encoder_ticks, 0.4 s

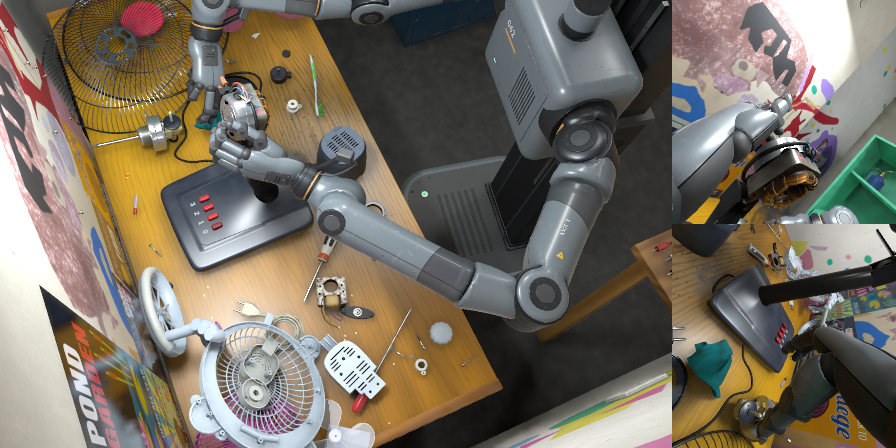R joints 58 21 10 45 -131 87 72, 742 -168 164, 47 0 -88, -11 99 -6, 96, tips 17 -10 123, 29 103 124, 6 103 124, -13 40 66. L joints 63 71 -51 97 -136 -3 -55, 662 58 415, 22 -98 2, -94 -22 -26, 0, tips 67 -95 79, 27 -81 105, 6 -84 111, -16 -79 106. Torso joints 554. Base. Camera 672 656 1384, -12 -36 -93, -98 22 4
2711,2283,2163,2555,559,3039,2870,96,17,-10,123,29,103,124,6,103,124,-13,40,66,2763,2853,1472,3151,496,2009,1420,0,67,-95,79,27,-81,105,6,-84,111,-16,-79,106,554,0,0,2048

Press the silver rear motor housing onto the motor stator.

2712,2283,2163,2553,558,3038,2870,96,17,-10,123,28,103,124,6,104,124,-13,40,66,2705,2866,1533,3202,509,2034,1394,0,67,-95,79,27,-80,104,6,-84,111,-16,-78,106,554,18,0,2048
